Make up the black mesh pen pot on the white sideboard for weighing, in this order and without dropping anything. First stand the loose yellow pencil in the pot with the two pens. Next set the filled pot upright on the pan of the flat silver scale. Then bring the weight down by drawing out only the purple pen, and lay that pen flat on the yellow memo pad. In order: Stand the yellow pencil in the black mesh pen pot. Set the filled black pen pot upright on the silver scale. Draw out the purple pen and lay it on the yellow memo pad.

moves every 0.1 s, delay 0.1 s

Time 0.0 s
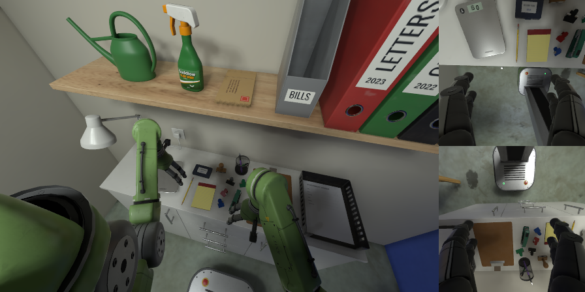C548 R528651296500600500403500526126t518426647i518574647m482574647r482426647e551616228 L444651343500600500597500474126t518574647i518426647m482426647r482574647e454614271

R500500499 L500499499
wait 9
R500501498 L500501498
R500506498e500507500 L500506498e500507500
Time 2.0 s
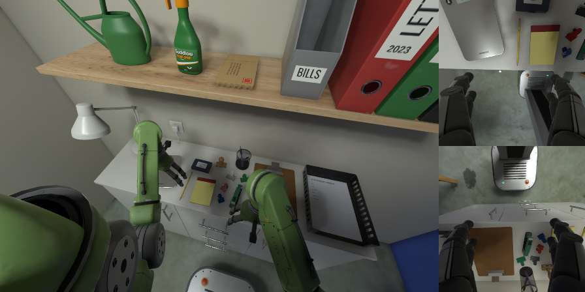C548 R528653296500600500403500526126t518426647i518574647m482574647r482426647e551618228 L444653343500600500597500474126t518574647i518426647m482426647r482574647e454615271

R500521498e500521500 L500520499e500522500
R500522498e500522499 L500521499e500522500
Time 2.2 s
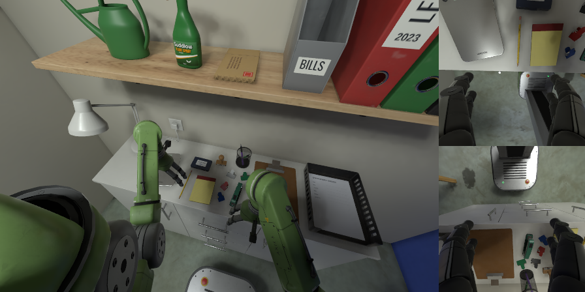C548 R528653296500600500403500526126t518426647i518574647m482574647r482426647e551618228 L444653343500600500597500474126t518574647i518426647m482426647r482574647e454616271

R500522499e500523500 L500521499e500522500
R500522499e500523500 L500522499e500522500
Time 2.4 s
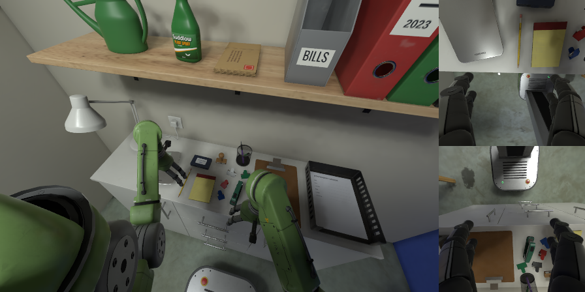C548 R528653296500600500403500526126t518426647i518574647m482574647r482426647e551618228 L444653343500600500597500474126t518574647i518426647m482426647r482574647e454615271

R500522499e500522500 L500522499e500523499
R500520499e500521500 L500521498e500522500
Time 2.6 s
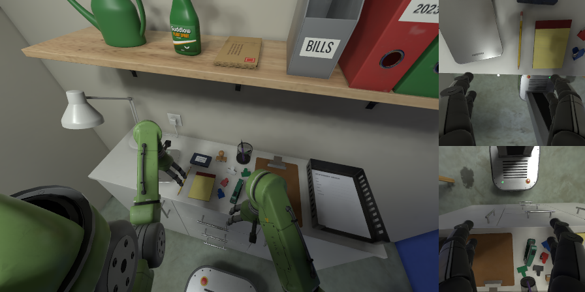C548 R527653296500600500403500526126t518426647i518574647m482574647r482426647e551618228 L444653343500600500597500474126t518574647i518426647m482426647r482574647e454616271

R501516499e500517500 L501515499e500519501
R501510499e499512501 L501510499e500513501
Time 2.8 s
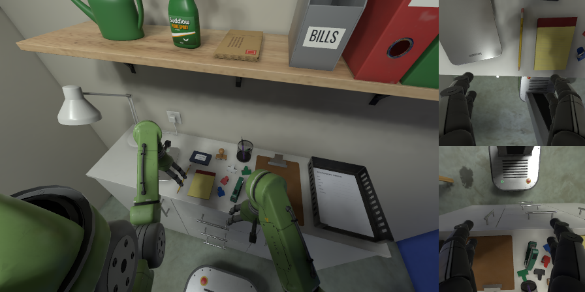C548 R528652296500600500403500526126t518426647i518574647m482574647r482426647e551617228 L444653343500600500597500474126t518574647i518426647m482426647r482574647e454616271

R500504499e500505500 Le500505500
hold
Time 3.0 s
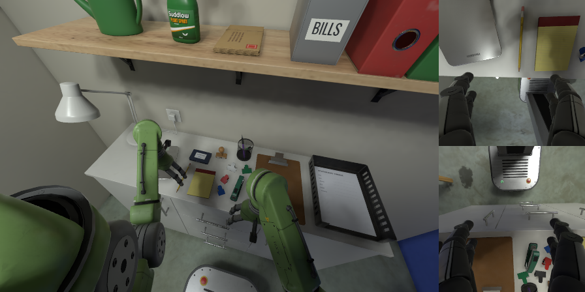C548 R528652296500600500403500526126t518426647i518574647m482574647r482426647e551617228 L444652343500600500597500474126t518574647i518426647m482426647r482574647e454615271

hold
hold
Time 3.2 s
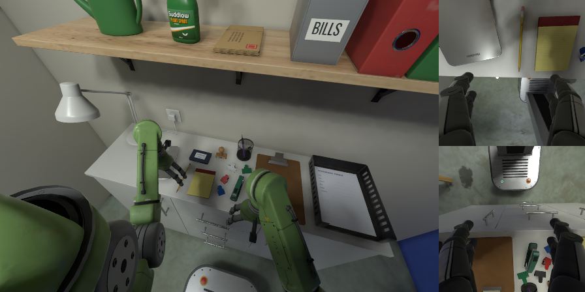C548 R528652296500600500403500526126t518426647i518574647m482574647r482426647e551617228 L444652343500600500597500474126t518574647i518426647m482426647r482574647e454616271

L500499499
R501500498501500500500 L501501501t500496500i500504500m500504500r500496500
R503502497503500499500 L505506509t500490500i500510500m500510500r500490500
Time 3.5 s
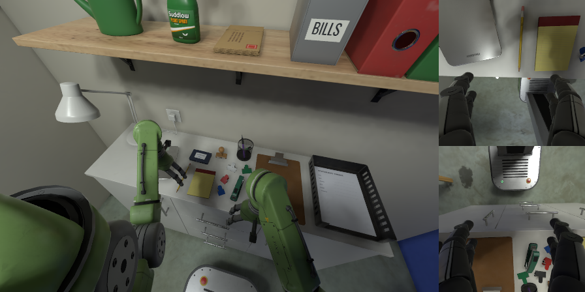C548 R528652296500600500403500526126t518426647i518574647m482574647r482426647e551618228 L444653343500600500597500474126t518573647i518427647m482427647r482573647e454616271

R506504494505501497500 L509511519t500488500i500512500m500512500r500488500
R510506492508502496500 L514517529t500490500i500511500m500511500r500489500
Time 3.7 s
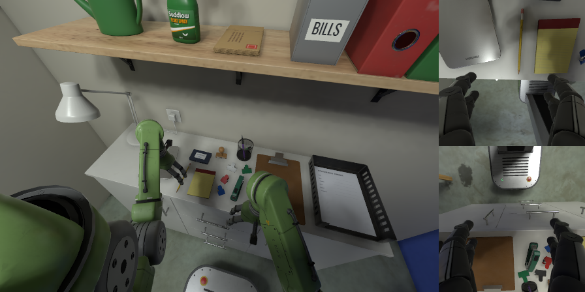C548 R529653295502600504404501526126t518426647i518574647m482574647r482426647e552620226 L446655347500600500597500474113t518565647i518435647m482435647r482565647e454617275

R513506490510502495500 L518522536t500493500i500511500m500511500r500489500
R513506490511502495500 L520525541t500495500i500511500m500511500r500489500
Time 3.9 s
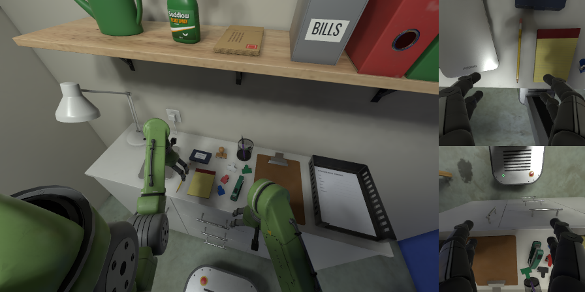C548 R532654293505599511404502528126t518426647i518574647m482574647r482426647e554624221 L450660354500600499597500474102t518559647i518441647m482441647r482559647e454618281

R511506491509501495500 L520524541t500495500i500511500m500511500r500489500
R507504494506501496500 L519522538t500494499i500511499m500511499r500489499
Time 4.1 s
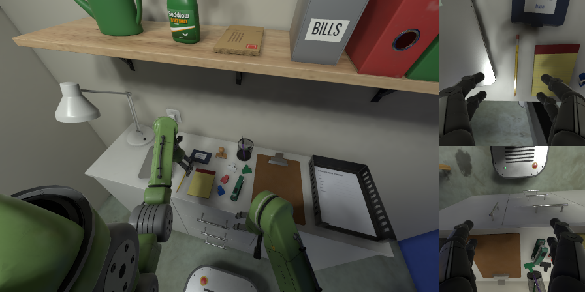C548 R534656292509598518404503529126t518426647i518574647m482574647r482426647e556628216 L454665363500600499597500474092t518556647i518448647m482448647r482552647e455620289

R504502496504501498500 L516519533t500493500i500511495m500511495r500489495
R502501497 L511514523t500492500i500512490m500512490r500488490
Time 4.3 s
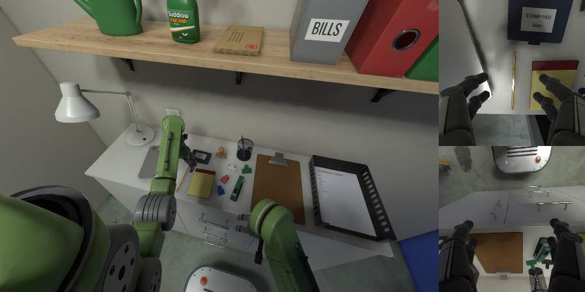C548 R535656291511597521405504530126t518426647i518574647m482574647r482426647e557629215 L457669370500600499597500474080t518552646i518456645m482456645r482544645e456620295

L507508514t500491499i500513485m500513485r500487485
L503503505t500491495i500511488m500511488r500489488
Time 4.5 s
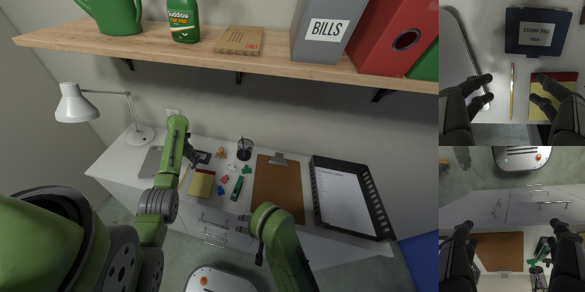C548 R535656290511597522405504530126t518426647i518574647m482574647r482426647e557629214 L459671374500600499597500474066t518547647i518465637m482465637r482535637e457620298

Lt500491491i500510493m500510493r500490493
L500499499t500491489i500510498m500510498r500490498
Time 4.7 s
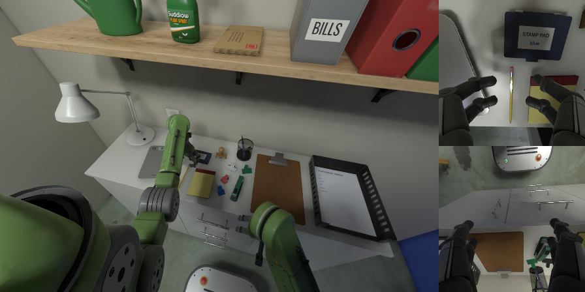C548 R535656291511597522405504530126t518426647i518574647m482574647r482426647e557629214 L459672374500600499597500474053t518540642i518471631m482471631r482529631e457620298

Lt500488489i500511500m500511500r500489500
Lt500490492i500505500m500505500r500495500
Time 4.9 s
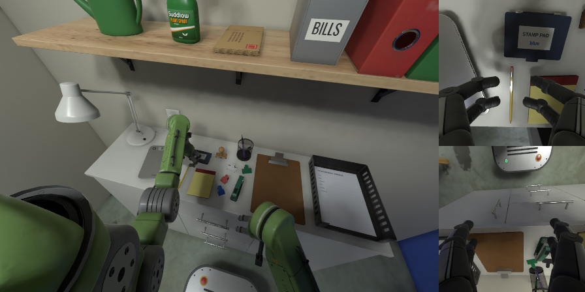C548 R535656291511597521405504530126t518426647i518574647m482574647r482426647e557629214 L459672374500600500597500474040t518533635i518477631m482477631r482523631e457620298

Lt500492496i500505500m500505500r500495500
Lt500493499
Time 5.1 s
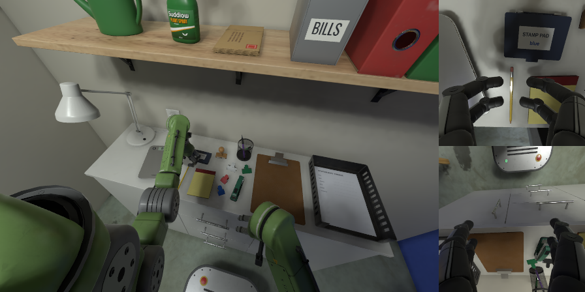C548 R535656291511597521405504530126t518426647i518574647m482574647r482426647e557629214 L459672374500600500597500474032t518527631i518480631m482480631r482520631e457620298

L500499498t500494500
Lt500495500
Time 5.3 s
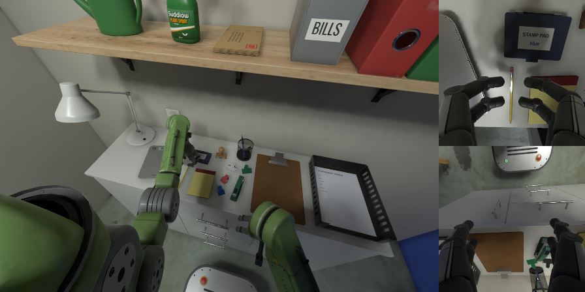C548 R535656291511597521405504530126t518426647i518574647m482574647r482426647e557629214 L459672374500600500597500474026t518523631i518482631m482482631r482518631e457620298

Lt500495500
Lt500499499i500503499m500503499r500497499
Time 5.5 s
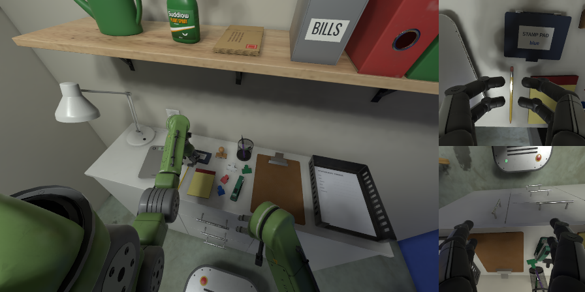C548 R535656291511597521405504530126t518426647i518574647m482574647r482426647e557629214 L459671374500600500597500474023t518520631i518482631m482482631r482518631e457620298

Lt500499500i500501500m500501500r500499500
L500505500t500499500i500499500m500499500r500501500
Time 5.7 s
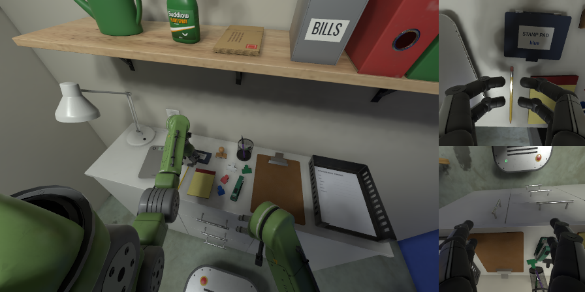C548 R535656291511597521405504530126t518426647i518574647m482574647r482426647e557629214 L459672374500600500597500474021t518520630i518483630m482483630r482517630e457620298

L500514500t500498500i500499500m500499500r500501500
L500520499
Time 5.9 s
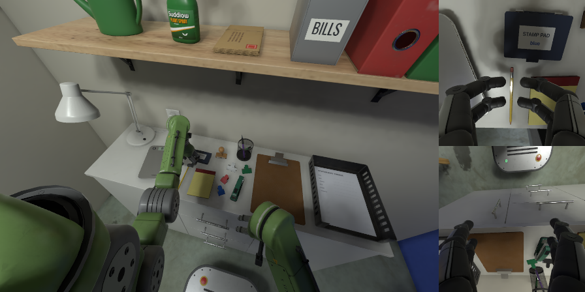C548 R535656291511597521405504530126t518426647i518574647m482574647r482426647e557629214 L459674374500600500597500474021t518519631i518482630m482482630r482518630e457621298

L500521499
L500518500
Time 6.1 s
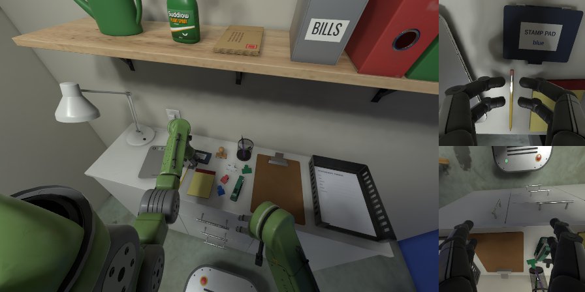C548 R535656291511597521405504530126t518426647i518574647m482574647r482426647e557629214 L459679374500600500597500474020t518518630i518482630m482482630r482518630e457623298

L500513500
L500509499
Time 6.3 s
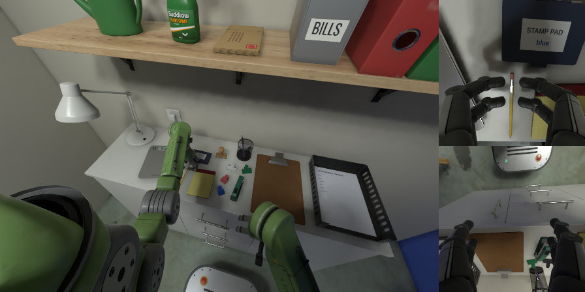C548 R535656291511597521405504530126t518426647i518574647m482574647r482426647e557629214 L459682375500600500597500474020t518518630i518482630m482482630r482518630e457624298

L501507498
hold
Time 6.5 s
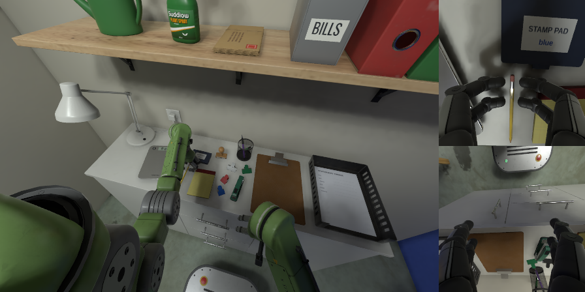C548 R535656291511597521405504530126t518426647i518574647m482574647r482426647e557629214 L459684374500600500597500474020t518518630i518482630m482482630r482518630e457624298

L500501499
hold
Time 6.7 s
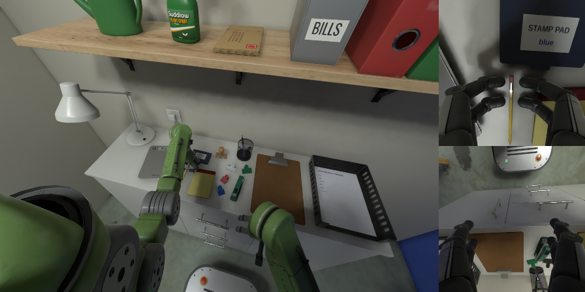C548 R535656291511597521405504530126t518426647i518574647m482574647r482426647e557629214 L459684374500600500597500474020t518518630i518482630m482482630r482518630e457624297

hold
Lt500499500i500501500m500501500r500499500
Lt500495500i500505500m500505500r500495500
hold
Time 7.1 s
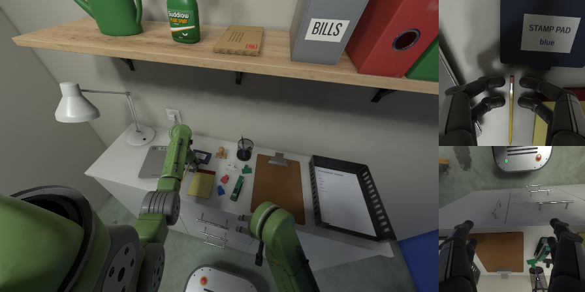C548 R535656291511597521405504530126t518426647i518574647m482574647r482426647e557629214 L459684374500600500597500474019t518518630i518483630m482483630r482517630e457624297

Lt500496500i500505500m500505500r500495500
Lt500497500i500505500m500505500r500495500
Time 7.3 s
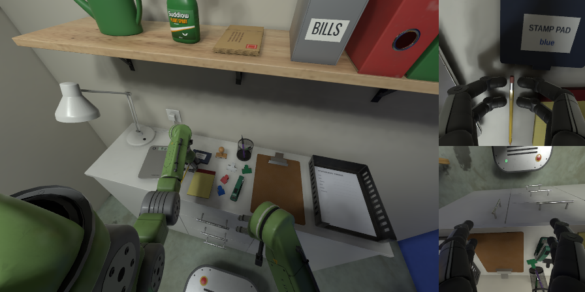C548 R535656291511597521405504530126t518426647i518574647m482574647r482426647e557629214 L459684374500600500597500474012t518514630i518486630m482486630r482514630e457624297

Lt500497500i500505500m500505500r500495500
Lt500497500i500505500m500505500r500495500
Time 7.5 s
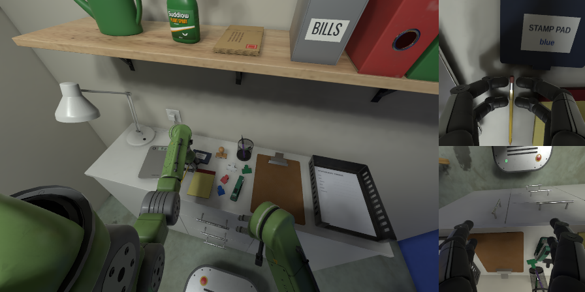C548 R535656291511597521405504530126t518426647i518574647m482574647r482426647e557629214 L459684374500600500597500474007t518512630i518489630m482489630r482511630e457624297

Lt500496500i500505500m500505500r500495500
Lt500496500i500500501m500499500r500501500
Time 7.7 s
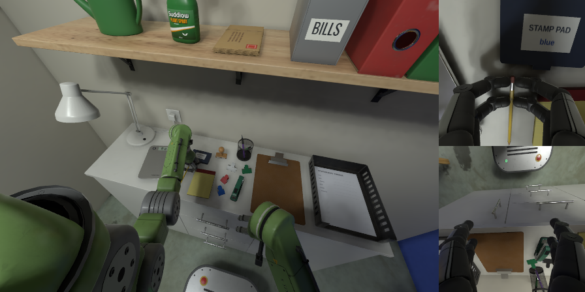C548 R535656291511597521405504530126t518426647i518574647m482574647r482426647e557629214 L459684374500600500597500474003t518511631i518491631m482491631r482509631e457624297

Lt500499499i500502498m500503498r500497498
Lt500498497i500506496m500506496r500494496
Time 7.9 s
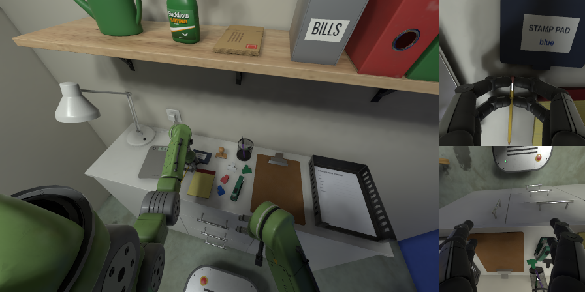C548 R535656291511597521405504530126t518426647i518574647m482574647r482426647e557629214 L459684375500600500597500474002t518509631i518491631m482491631r482510631e457624298

L501492499501500499500t500499498
L502480499t500497498i500507497m500506497r500493497
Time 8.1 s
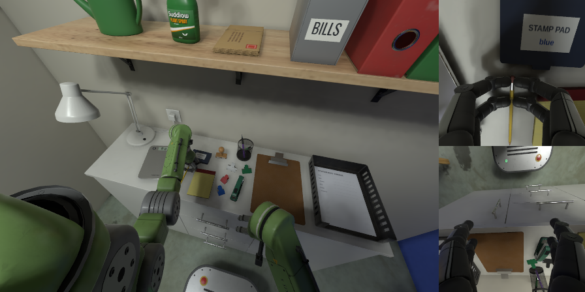C548 R535656291511597521405504530126t518426647i518574647m482574647r482426647e557629214 L459684374500600500597500474002t518510630i518492630m482492630r482509630e457624297

L509470500504500499500m500507497
L517465501508500498500t500496498i500508496m500508496r500492496
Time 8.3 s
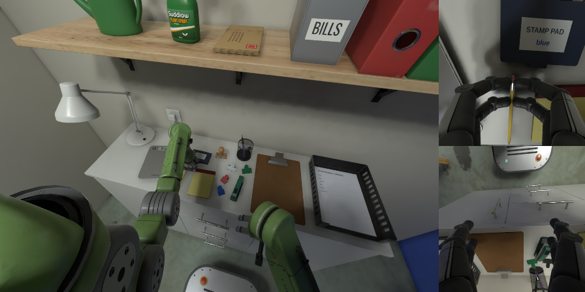C548 R535656291511597521405504530126t518426647i518574647m482574647r482426647e558629214 L460679374501600501597500474002t518510630i518492630m482491630r482509630e457623296

L527465501513500497500t500495497m500509495r500491495
L534466502517500496500i500509494m500510494r500490495
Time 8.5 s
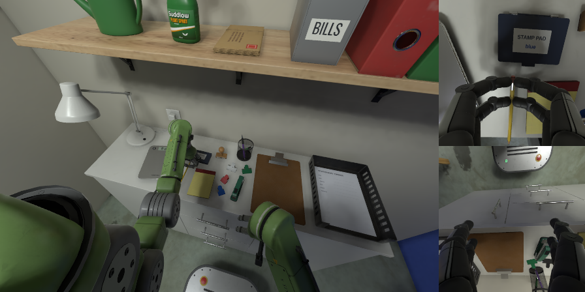C548 R535656291511597521405504530126t518426647i518574647m482574647r482426647e558629214 L464672375502600509597500474001t518510630i518492631m482492631r482509631e459623292

L538467503519500495500t500494497i500510494r500489494
L539467503519500494500i500511493m500511493
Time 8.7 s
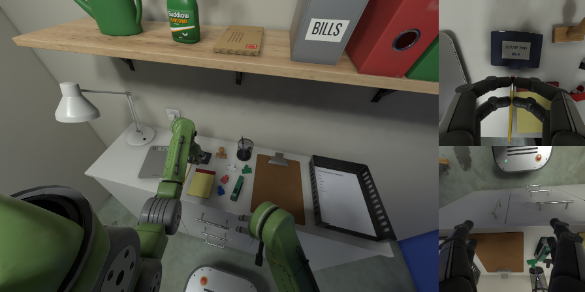C548 R535656291511597521405504530126t518426647i518574647m482574647r482426647e557629214 L472665376505597522597501474001t518510630i518492631m482492631r482509631e460624287

Re500499500 L539468503519500494500e507511481
L539469503519500494500
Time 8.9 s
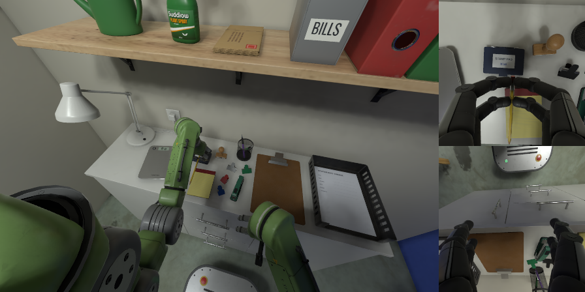C548 R535656291511597521405504530126t518426647i518574647m482574647r482426647e557629214 L480658378509593535597500474001t518509630i518492631m482492631r482509630e462626283

L539469503519500494500
L539468503519500495500
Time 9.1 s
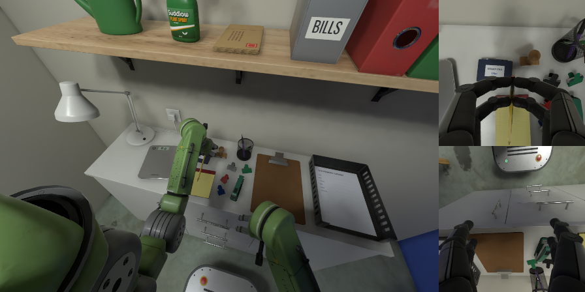C548 R535655291511597521405504530126t518426647i518574647m482574647r482426647e557628214 L488650379513587548597500474001t518509630i518492631m482492631r482509630e463627280

L539469503520500495500
L539469503520500494500
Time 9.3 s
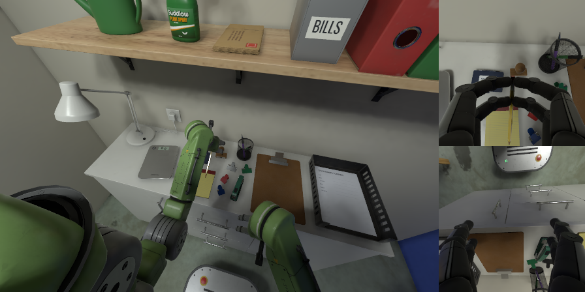C548 R535656291511597521405504530126t518426647i518574647m482574647r482426647e557628214 L497644380515579559597500474001t518509630i518492631m482492631r482509630e464629277

L538469503520501494500
L538469503519501495500
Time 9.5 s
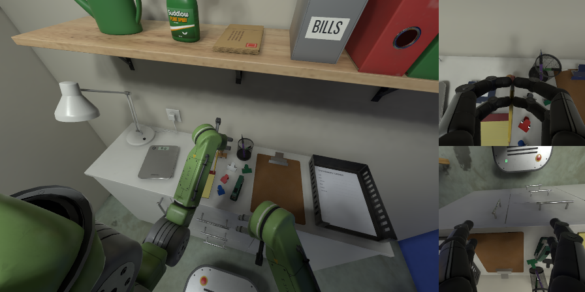C548 R535656291511597521405504530126t518426647i518574647m482574647r482426647e557628214 L505637381519569570597500474001t518509630i518492631m482492631r482509630e466630275

L539468504520500495500
L539469504520500494500
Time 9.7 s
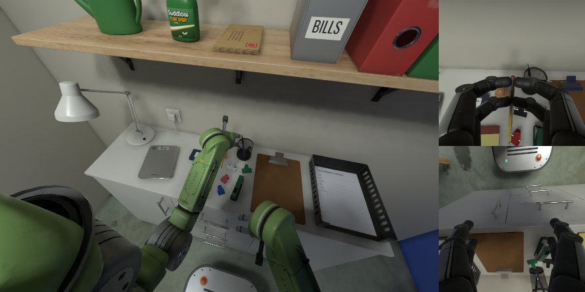C548 R535656291511597521405504530126t518426647i518574647m482574647r482426647e557628214 L513630382521559578597500474001t518509630i518492631m482492631r482509630e468631275

L536471503519500494500
L533473502517500495500
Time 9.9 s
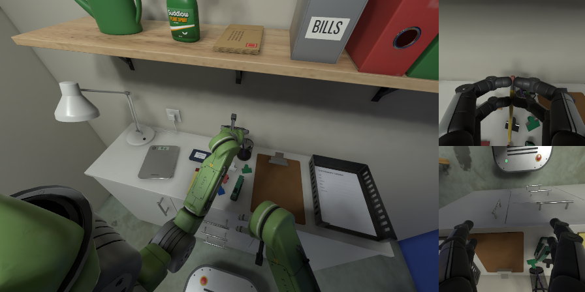C548 R535656291511597521405504530126t518426647i518574647m482574647r482426647e557628214 L522623384523546586597500474001t518509630i518492631m482492631r482509630e470632274

L526479502513500496500
L517486501509500498500
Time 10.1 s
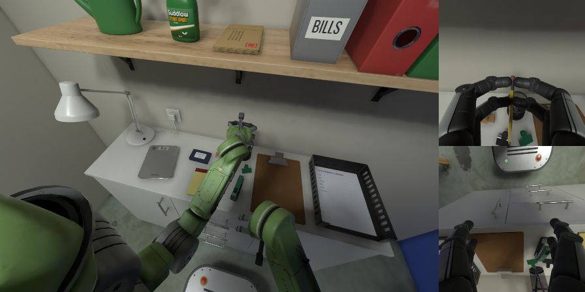C548 R535656291511597521405504530126t518426647i518574647m482574647r482426647e557628214 L528618384524535590597500474001t518509630i518492631m482492631r482509630e472633275

L508493500505501499500
L502497499
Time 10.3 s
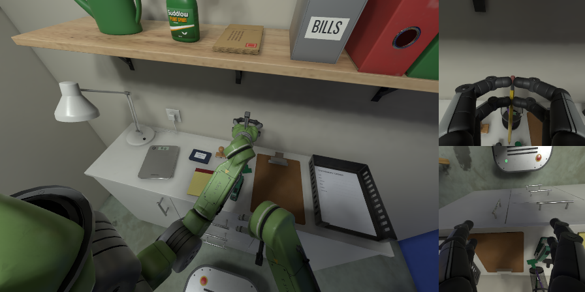C548 R535656291511597521405504530126t518426647i518574647m482574647r482426647e557628214 L531615385524530592597500474001t518509630i518492631m482492631r482509630e473633275

hold
hold
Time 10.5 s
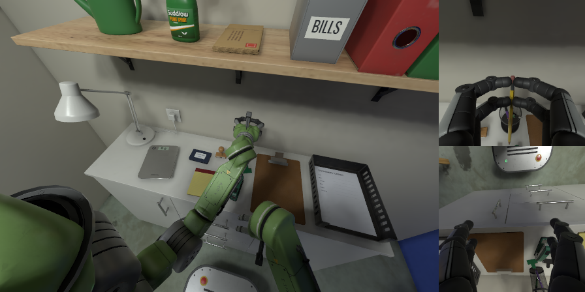C548 R535656291511597521405504530126t518426647i518574647m482574647r482426647e557628214 L532615385525529592596500474001t518509630i518492631m482492631r482509630e472633275

hold
hold
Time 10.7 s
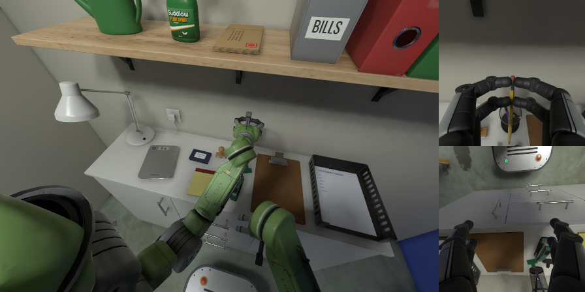C548 R535656291511597521405504530126t518426647i518574647m482574647r482426647e557628214 L532615385525529592596500474001t518509630i518492631m482492631r482509630e472633275

hold
L498499499
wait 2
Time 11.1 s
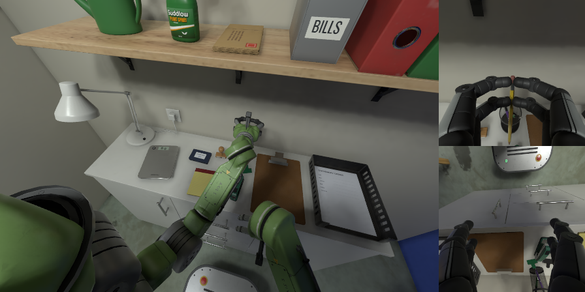C548 R535656291511597521405504530126t518426647i518574647m482574647r482426647e557628214 L531615385525529592596500474001t518509630i518492631m482492631r482509630e472633275

hold
L507501503502500503500
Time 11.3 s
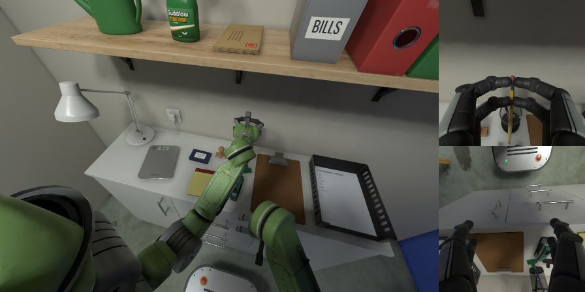C548 R535656291511597521405504530126t518426647i518574647m482574647r482426647e557628214 L531615385525529592596500474001t518509630i518492631m482492631r482509630e472633275

L515504508505500506500
L526507514507500510500
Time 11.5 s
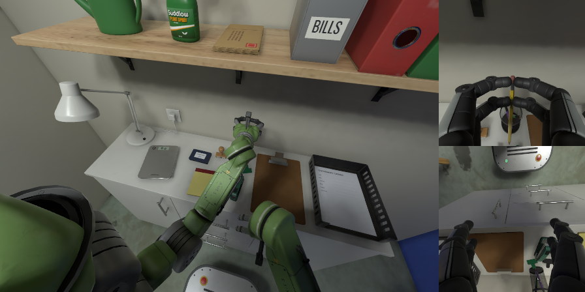C548 R535655291511597521405504530126t518426647i518574647m482574647r482426647e557628214 L533615386524528593596503474001t518509630i518492631m482492631r482509630e474633276

L533508518509501513500
L538508520511501515500
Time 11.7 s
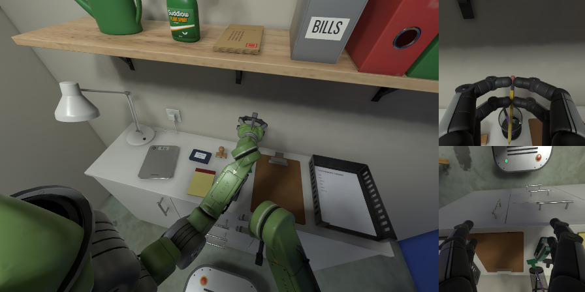C548 R535655291511597521405504530126t518426647i518574647m482574647r482426647e557628214 L539617390522525594596512474001t518509630i518492631m482492631r482509630e479632279

L538510521511501516500
L535514520511501515500
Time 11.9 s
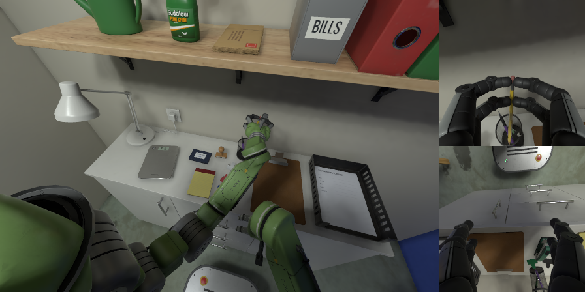C548 R535656291511597521405504530126t518426647i518574647m482574647r482426647e557628214 L547619394520520596594525475001t518509630i518492631m482492631r482509630e484630283

L527518518510502513500
L511525511506502509500
